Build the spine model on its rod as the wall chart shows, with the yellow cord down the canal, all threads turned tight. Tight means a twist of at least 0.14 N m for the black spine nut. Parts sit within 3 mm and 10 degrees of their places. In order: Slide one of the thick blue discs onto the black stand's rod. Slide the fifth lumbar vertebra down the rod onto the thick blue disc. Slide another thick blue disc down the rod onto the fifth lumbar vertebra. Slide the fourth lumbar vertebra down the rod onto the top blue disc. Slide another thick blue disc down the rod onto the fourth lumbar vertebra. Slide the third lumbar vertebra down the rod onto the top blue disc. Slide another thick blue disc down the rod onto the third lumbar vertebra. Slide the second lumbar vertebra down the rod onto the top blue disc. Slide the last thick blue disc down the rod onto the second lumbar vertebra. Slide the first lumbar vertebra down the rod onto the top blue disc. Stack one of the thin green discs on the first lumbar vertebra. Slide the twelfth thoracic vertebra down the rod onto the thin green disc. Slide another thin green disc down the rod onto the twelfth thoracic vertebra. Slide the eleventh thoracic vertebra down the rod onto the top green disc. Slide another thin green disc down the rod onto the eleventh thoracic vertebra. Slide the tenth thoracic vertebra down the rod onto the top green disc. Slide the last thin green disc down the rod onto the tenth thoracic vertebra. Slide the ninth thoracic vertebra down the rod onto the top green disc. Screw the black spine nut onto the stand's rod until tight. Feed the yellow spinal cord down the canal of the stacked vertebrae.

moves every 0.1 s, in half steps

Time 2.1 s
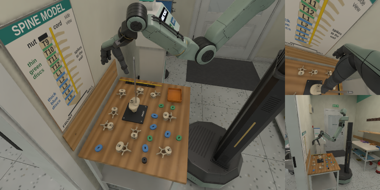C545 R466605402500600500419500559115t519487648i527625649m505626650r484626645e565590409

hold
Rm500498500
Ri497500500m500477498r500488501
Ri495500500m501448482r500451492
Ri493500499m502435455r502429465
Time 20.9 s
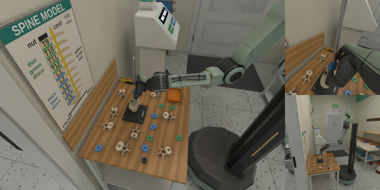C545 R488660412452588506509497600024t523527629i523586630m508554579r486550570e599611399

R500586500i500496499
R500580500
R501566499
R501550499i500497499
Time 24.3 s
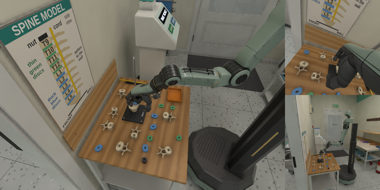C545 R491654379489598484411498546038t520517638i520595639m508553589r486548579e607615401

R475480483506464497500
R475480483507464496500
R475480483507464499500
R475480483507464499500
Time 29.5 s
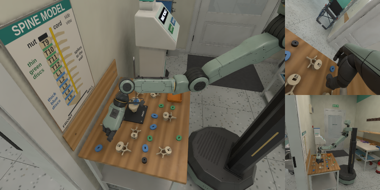C545 R462679358483598505462498407038t520517638i520595639m508553589r486548579e564624399

R500538500e500538500
R500536500e500538500
R500536500e500538500
R500534500e500538500
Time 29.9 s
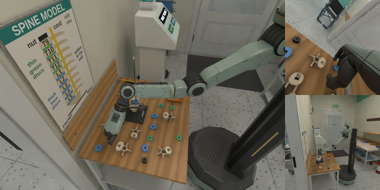C545 R462687358483598505462498407038t520517638i520595639m508553589r486548579e564632399

R501530501e500538500
R501522501e499534501
R500514500e499520501
hold
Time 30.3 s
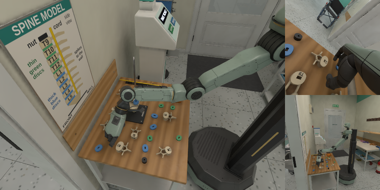C545 R462691359483598505462498407038t520517638i520595639m508553589r486548579e564639399

hold
hold
hold
R507512485
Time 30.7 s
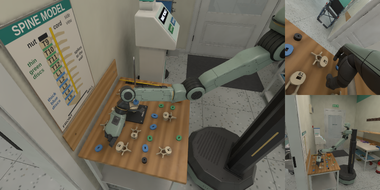C545 R462691358483598505462498407038t520517638i520595639m508553589r486548579e564639399

R516524471
R518536466500498500500
R513544473
R506540486
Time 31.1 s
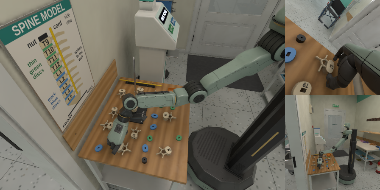C545 R465700352483598505463498407038t520517638i520595639m508553589r486548579e566642396

R503532497t501502497i500498497
R501518501t502505491i502495491
R501510501t502508492i502492492
Rt501504494i501496494
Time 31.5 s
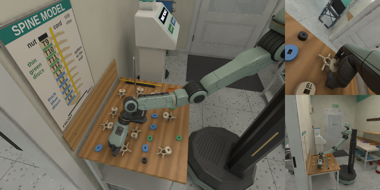C545 R466704352483598505463498407030t522522630i522591632m508553589r486548579e566642396

R500500500t500500503i500499502
Rt499502503i500496502m500500497r500500498
Rt500506502i501493501m500500496r500500496
Rt500508500i501492499
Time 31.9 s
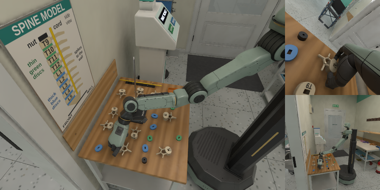C545 R465703351483598504463498407030t521522633i521590634m508553586r486549577e566642396

Rt501508498i501493497m500500496r500500496
Rm500500496r500500497
Rr500500497
Rm500500496r500501497
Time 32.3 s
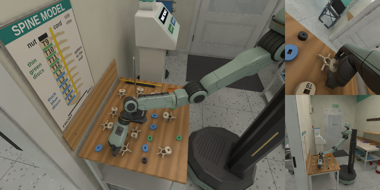C545 R465703352483598505463498407029t521523632i521590633m508553582r486549573e566642396

R500488500m500500496r500501497
R500474500
R500456500m500500497r500501497
R500442500500502500500
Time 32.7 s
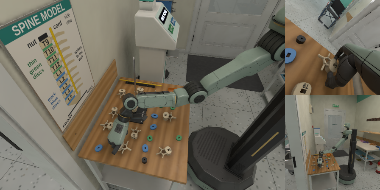C545 R465696352482598504463498407029t521523632i521590633m508553578r486550569e566643396

R499434499500514500500m500501498r500501498
R499438499501528499500
R499460499501534499500
R497480497500536500500
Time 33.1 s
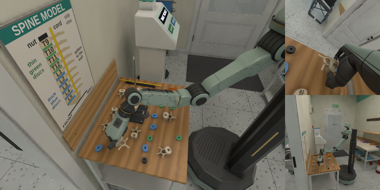C545 R465685351484598508444498417030t521523632i521590633m508554576r486551568e569645394

R497494497500536500500
R499498499501536499500
R499500499500538500500
R499504499501538501500
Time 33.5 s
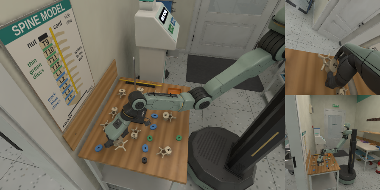C545 R465685351488599512422498437030t521523632i521590633m508554576r486551568e572648391

R500508500501536501500
R500508500500536500500
R501508501500538500500
R503510500501536501500
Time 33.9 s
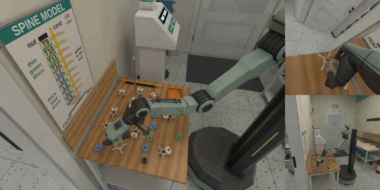C545 R465687352492599515408498462030t521523632i521590633m508554576r486551568e575650387

R504512502503536500500
R504512502503536500500
R503512500501538501500
R504514502500538500500
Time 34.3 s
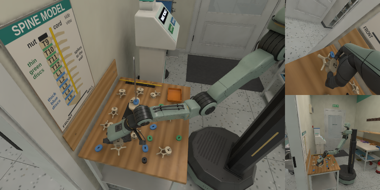C545 R466690352496598517401498490030t521523632i521590633m508554576r486551568e576650383

R504514502500536500500
R503518503501534501500
R501538501501520501500
R501556499
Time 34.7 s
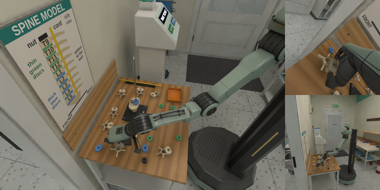C545 R467697353500598518401498510030t521523632i521590633m508554576r486551568e575647379

R500550500
R500532500t500505498i501495499r500501499
R500516500t500502500i500498500r500501500
R500506500t500500501i500500501r500499500
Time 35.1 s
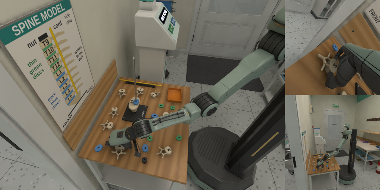C545 R466704352500598518400498510031t521522632i521590633m508554576r486551568e576648379

R500502500t500499502i500501502r500499501
Rt498499503i499501502
Rt497499503i499501503
Rt497500502i499501503
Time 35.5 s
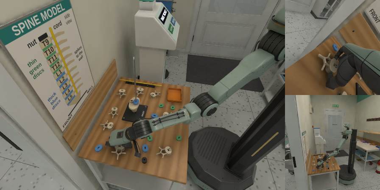C545 R466704352499598518400498510033t519520636i521592636m508554576r486550568e576648379

Rt501499502
Rt502499501i500501501m500499506r500499505
R500494500t502498500i500501500m500498509r500499506
R500476500m500498509r500499507
R500456500t500498501i500502502m500500507r500499506
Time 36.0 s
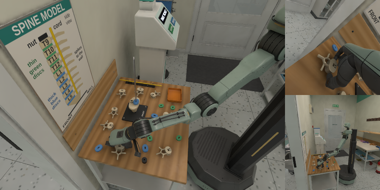C545 R466702352499598518400498510035t520519637i520593637m508552585r486549574e576648379

R503444503493500501500i499502502r500499505
R506444506484500501500m500501503
R505462511474500502500r500500502
R505480511466500502500
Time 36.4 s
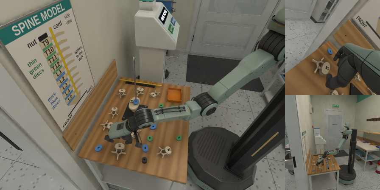C545 R467691353497600506401497510037t520517638i520595639m508552589r486548579e577651383

R508496511465498501500
R508500511465498504500
R508502511465500504500
R508504511463500502500
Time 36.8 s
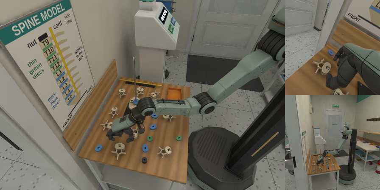C545 R469690354495598479401497510037t520517638i520595639m508552589r486548580e581659392

R508506511462498503500
R511508512465498504500
R511506512466500502500
R510506510469500502500
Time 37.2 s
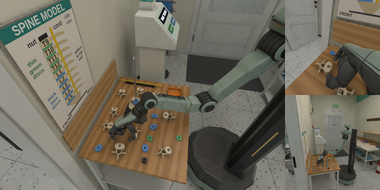C545 R471691355493588454400498510037t520517638i520595639m508552589r486548580e587665400

R507506507476500504500
R504506504483500502500
R503502503490500501500
hold
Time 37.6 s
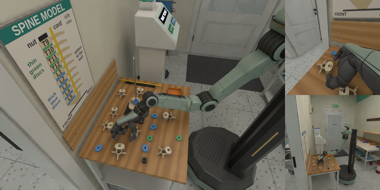C545 R472691356492581442401497510037t520517638i520595639m508552589r486548580e590668403

R500500500
hold
R497502497
R488510487
R478522477500498500500
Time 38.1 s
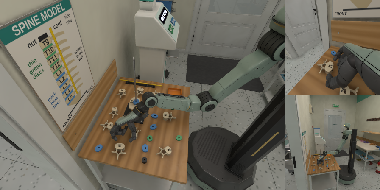C545 R471692355492581442401497510037t520517638i520595639m508552589r486548580e589667402

R474534475
R478542480500498500500
R487538490
R496530498t500502497i500498497
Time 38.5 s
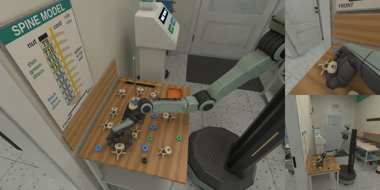C545 R466701350494581442400498508037t520517638i520595639m508552589r486548580e585664401

R500518500t502505491i502495491
R500508500t502508491i502492491
R500502500t501504494i501496494
Rt499500503i500499502
